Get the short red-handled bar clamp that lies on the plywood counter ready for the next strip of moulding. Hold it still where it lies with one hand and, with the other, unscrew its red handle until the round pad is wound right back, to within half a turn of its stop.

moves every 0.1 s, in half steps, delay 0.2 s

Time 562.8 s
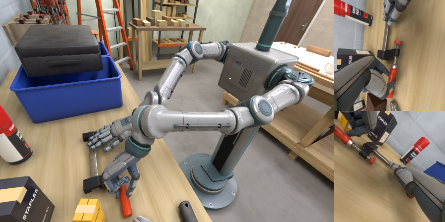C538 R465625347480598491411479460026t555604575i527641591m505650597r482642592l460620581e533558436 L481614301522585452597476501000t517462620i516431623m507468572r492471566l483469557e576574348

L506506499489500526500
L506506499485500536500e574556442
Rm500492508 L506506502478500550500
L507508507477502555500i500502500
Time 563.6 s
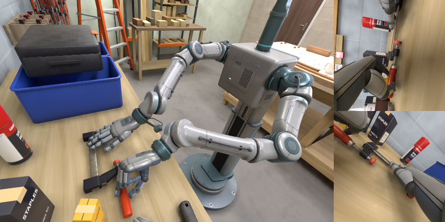C538 R465625347480598491411479460026t555604575i527641591m504649597r482642592l460620581e533558436 L482615300481572434596527502003t516465620i515428623m507466580r492470572l483469564e600595333

hold
Lt504466480i507539483m500501496r500501496l501500496
Lm500501496r500501496l501500496
Rm500492509 Lm500501496r500501496
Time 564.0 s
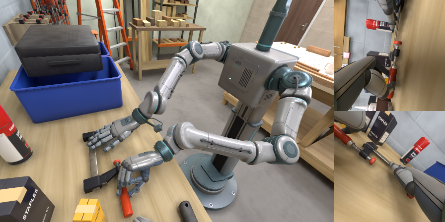C538 R465625347480598491411479460026t555604575i527641591m504649597r482642592l460620581e533558436 L482615300478570432595532501000t517463620i515432622m507466579r492470572l483469563e603600334

Lm500501496r500501496l501500496
Rm500492508 Lm500501496r500500496
L497500498504500491500m500501496r500500496
L493498495512500472500
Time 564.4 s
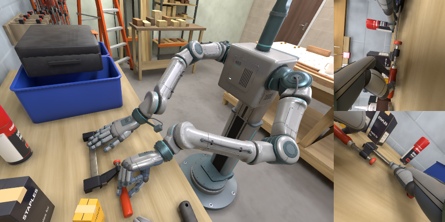C538 R465625347480598491411479460026t555604575i527641591m504650597r482642592l460620581e533558436 L482615300478570432595532501000t517462620i515432622m507467575r492472568l483469558e602600334

Rm500492508 L491498492519500455500m500500497r500500497
Rm500491509 L491498492525500447500
L491498492524500448500
Rm500491510 L493500493520500458500
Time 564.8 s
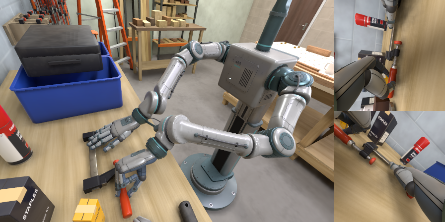C538 R465625347481598491411479460026t555604575i527641591m505649597r482642592l460620581e533559436 L482614300495580440600508503000t517462620i515432622m507468571r492472565l483469557e595593335

L496502495516498467500t503469482i507538484
L499502494509498477500t501484493i503519495r500500499
Rm500492509 L501504496502500489500t500501500i500499500r500500501
L501506496497500505500t500502500i500498500r499500500
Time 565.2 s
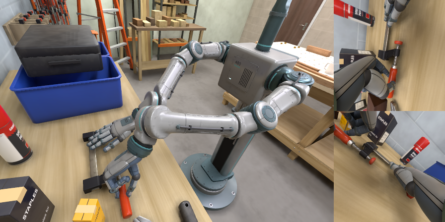C538 R465625347480598491411479460026t555604575i527641591m505649597r482642592l460620581e533558436 L481614301520585451598478502000t517462620i515432622m507468570r492472565l483469556e578576345

L503506495492500519500r500500499
Rm499492508 L506506499490500525500r500500499
L506506502485500536500i500501500
L505506503478502550500t498501501m499496516r499497512l499499514
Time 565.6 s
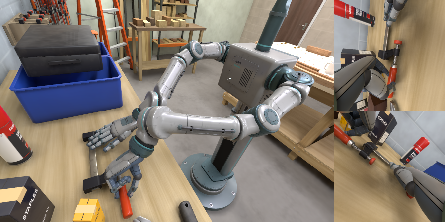C538 R465625347480598491411479460026t555604575i527641591m505650597r482642592l460620581e533558436 L482614300515584448599484503001t517464620i515428623m507468570r492472565l484469557e580578343

Rm500493508 L507506505477502555500t499495499i501507499m499497513r499498509l499499511
L505506506479502551500t500489496i502513498m500499506r500499502l500500505e568570486
L501504506485502536500t502479491i504525494m500501496r500501496l501500497e544558504
L501502503491500516500t505469482i506537486
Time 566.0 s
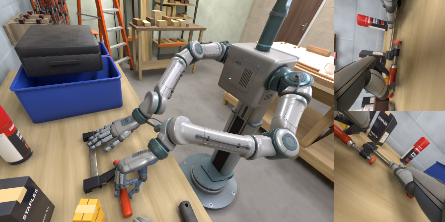C538 R465625347480598491411479460026t555604575i527641591m504650597r482642592l460620581e533558436 L482615300486575436598520502002t516464620i515429623m506465582r491470575l482468567e597592333

Rm500492508 L496502502497500505500t505468481i506538485m500501496r500501496l501500496
Lt505467480i506539484m500501496r500501496l501500496
L496502499505500489500t505466480m500501496r500501496
Rm500493507 L492500497512500472500m500501496r500501496l500500497
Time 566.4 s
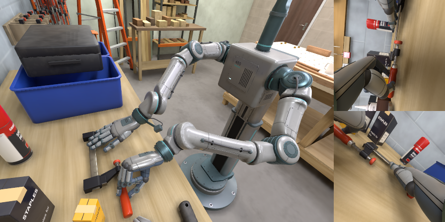C538 R465625347480598491411479460026t555604575i527641591m504650597r482642592l460620581e533558436 L482615300477569432595532501000t516462620i516432622m507467577r492471570l483469561e603600334

Rm501493507 L491498496518500456500m500500496r500500496
L490498493523500445500
Rm500492508 L490500493525500447500
Rm500493508 L492502494520500458500t504468480i507540483m500500499r500499498
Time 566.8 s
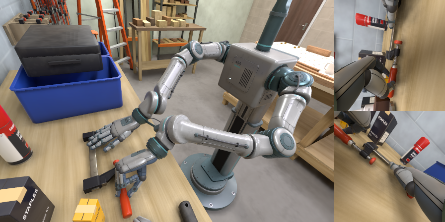C538 R465625347481598492411479460026t555604575i527641591m504650597r482642592l460620581e533559436 L482614300496579439600508503000t517461620i515431623m507467572r492472566l483469557e596593334

L495504497516500467500t504470482i507538485r500500498
L498504496510500478500t502484493i503519496r500500499
Rm500492509 L499506497t501500500i501500500r500500501
L501508496497500505500t500502500i500498500
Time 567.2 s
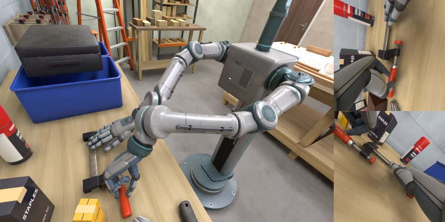C538 R465625347481598491411479460027t555604575i527641591m504650596r482642592l460620581e533559436 L481614300520585451598478502000t517461620i515431623m507467570r492472565l483469557e578576345

L504508498491500516500
L506508499490500525500
L504506501484500537500e575558440
L506506502478500550500i501502500m500500501
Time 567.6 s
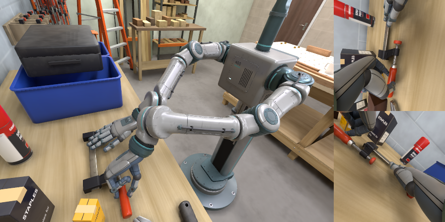C538 R465625347481598491411479460027t555604575i527641591m504650597r482642592l460620581e533558436 L481614300515584448599484502001t517463620i515427623m507467570r492472566l483469557e580578344

L508508506476500556500
L504506508479502551500t499503501i501500500m499496516r499497512l499499513e570574487
L503504507484502537500t500492498i501512499m499497514r499498510l500499512e544568506
L502502501492502519500t502478490i503527493m500499507r499499504l500499506
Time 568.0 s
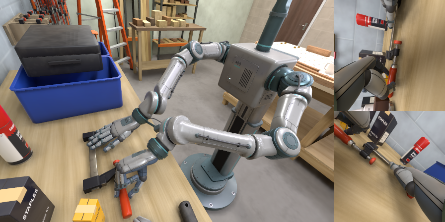C538 R465625347481598491411479460026t555604575i527641591m504650597r482642592l460620581e533559436 L482615300487575436598520503002t517464620i515427623m507467571r492471566l483469558e597591333

Rm501492508 Lt505467480i506540485m501501496r500501496l501500497
L498502499499500502500t505468480i507539484m500502496r500501496
Lt503469482i506536486m500501496r500501496l501500496
Lt504467480i507539484m500501496r500501496l501500496
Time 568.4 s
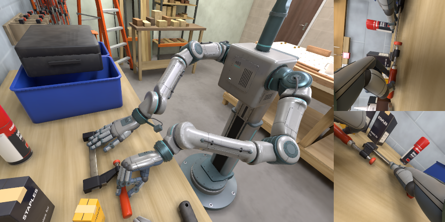C538 R465625347480598491411479460026t555604575i527641591m504650597r482642592l460620581e533558436 L482615300477570432595532501000t517462620i515431623m507466580r491470573l483469564e603600333

Rm500492509 Lm500501496r500501496
Lm500501496r500501496l501500496
Li507539483m500501496r500501496
Rm500492508 L497502498505500489500m500501496r500500496
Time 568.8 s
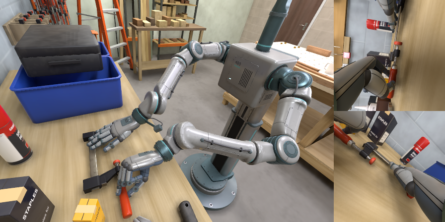C538 R465625347481598491411479460026t555604575i527641591m504650597r482642592l460620581e533559436 L482615300477570432595532501000t517461620i515431623m507467576r492471569l483469560e602600334

L495500494512500472500
L493498493518500456500m500500497r500500497
L492498490522498447500
Rm500492509 L492500490525498447500
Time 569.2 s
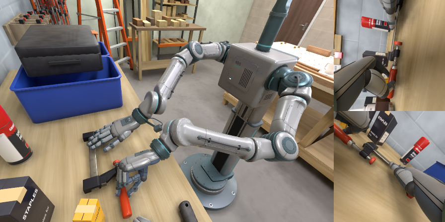C538 R465625347481598491411479460026t555604575i527641591m505650597r482642592l460620581e533559436 L482614300487576436598518502000t517461620i515431622m507468572r492472566l484469557e599596334

L494500491521500456500
L497504493515500464500t502469482i507538485
L500504493509500477500t500484493i503519496r500500499
L502506494t500501500i500499500r500500501l500500501
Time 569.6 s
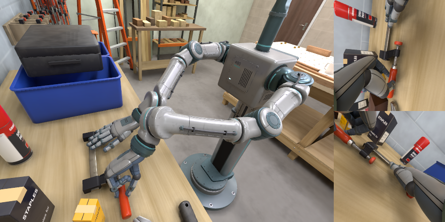C538 R465625347481598491411479460027t555604575i527641591m505650597r482642592l460620581e533559436 L481614300516585449599483502000t517460620i515431623m507468570r492472565l484469557e582580342

L503508495497498505500t500503500i500499500r499500500l500500501
L505508496493498517500r500500499l501500500
Rm499492508 L507506497490500525500i500501500r500500499l500500499
L506506499484500537500
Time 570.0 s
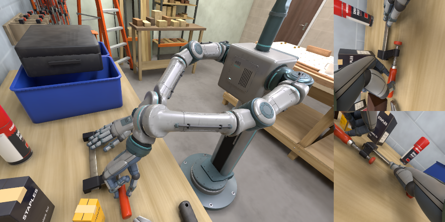C538 R465625347480598491411479460026t555604575i527641591m505650597r482642592l460620581e533559436 L481614301519585450598480502000t517462620i514427623m507468570r492472566l483469557e577575347

L507506505478500550500
L507506507477502555500i500503500l500500501
L505504506478502550500e568570486
L504504505485502536500t500492497i503516497m499497515r499497511l499499513e544560504
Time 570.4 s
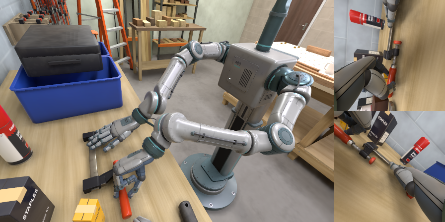C538 R465625347480598491411479460026t555604575i527641591m504649597r482642592l460620581e533558436 L482615300494579439599511503001t517463620i514427623m507468570r492472565l483469556e593589335

L501502503493502517500t501478489i505532491m500498512r499498507l500500510
L497502501497500505500t504468481i508542483m500499505r500499501l501500504
Rm500492509 Lm500501496l501500496
L497502498504500491500t503467480i507539484l501500496
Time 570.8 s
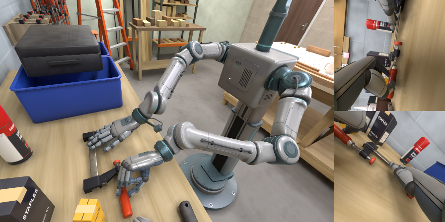C538 R465625347480598491411479460026t555604575i527641591m504649597r482642592l460620581e533558436 L482615300477570432595532501000t517462619i515432622m507466581r491470574l482469565e603600334

Rm500493508 L495500497512500472500m500501496r500501496l501500496
L493500493519500455500m500501496r500501496l501500497
L490498490522500447500m500501496r500501496l501500497
L491500492524498448500t503470481m500500496r500500496
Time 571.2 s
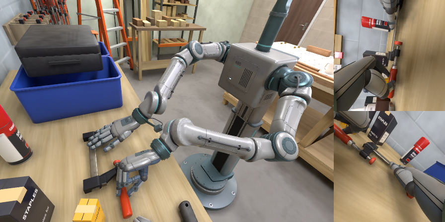C538 R465625347481598491411479460026t555604575i527641591m504650597r482642592l460620581e533559436 L482614300488576436598518503000t518460619i515431623m507467576r492471569l483469560e599596334

L493502493521498456500
L495504494517500465500t502473484i507538485m500500498
L499506494510500478500t501486494i503519496m500500499r500500499
Lt500501500i500499500m500500501r500500501
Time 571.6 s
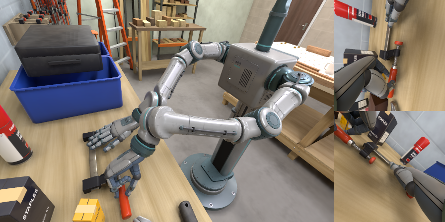C538 R465625347481598491411479460027t555604575i527641591m505650597r482642592l460620581e533559436 L481614300516585449598483502000t518460619i515431623m507468571r492472565l483469557e582580342

L502508497t500502500i500498500
Rm499493508 Lt500502500
hold
Rm500493507 L498504496
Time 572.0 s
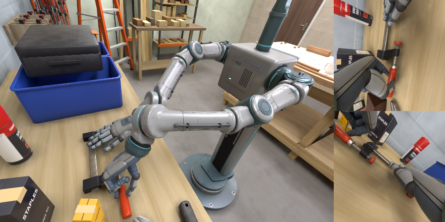C538 R465625347480598491411479460027t555604575i527641591m504650597r482642592l460620581e533559436 L481614301522585452597476502000t518461619i514427623m507468572r492472566l484469557e575573349

Rm500494507
hold
Rm500493508 L501502498497500505500i501502500
Rm500492509 L504502501491500516500i501503500
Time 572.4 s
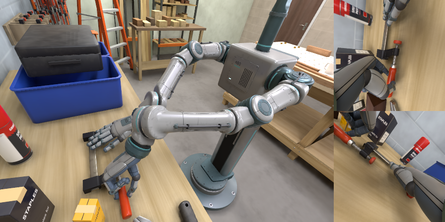C538 R465625347481598491411479460027t555604575i527641591m504650596r482642592l460620581e533559436 L481615300522585452597476502000t518463619i515427623m507468572r492472566l484469557e575573349

Rm500491509 L508504503491500523500e561546440
L508504506487500533500
Rm500492508 L508506506479502548500
Rm500493507 L507506507476502556500i500505500
